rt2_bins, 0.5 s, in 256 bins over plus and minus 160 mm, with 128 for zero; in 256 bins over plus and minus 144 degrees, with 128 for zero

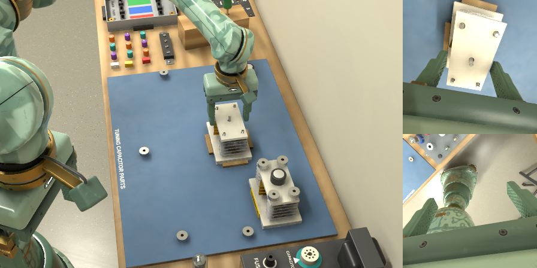R 385 -221 1308, 0 0 -100, 0 -100 0, 110. L 452 371 950, 0 0 -100, -89 -46 0, 68. Base. Camera 663 -512 1864, -20 65 -73, 95 30 0

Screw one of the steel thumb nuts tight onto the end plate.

0 128 128 128 128 128 128 0 136 110 154 128 128 134 97 128 128 128
